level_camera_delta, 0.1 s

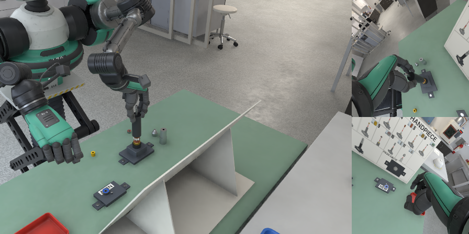R -222 505 567, 7 100 3, 77 -3 -64, 9, tips 17 30 107, 18 65 108, 7 43 74, -10 40 66, -22 39 60. L -83 510 776, 0 100 -1, -50 -1 -87, 21, tips 16 -28 124, 24 -63 125, 6 -64 125, -10 -43 56, -22 -42 51. Base. Camera 656, 3 55 84, 100 -6 0

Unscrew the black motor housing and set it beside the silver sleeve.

R500499501500500500501t500499500i500500500m500500500r500500499l500500500 L500476501500545500485t501486496i499508498m500506498r500500500l500500500 B500500500
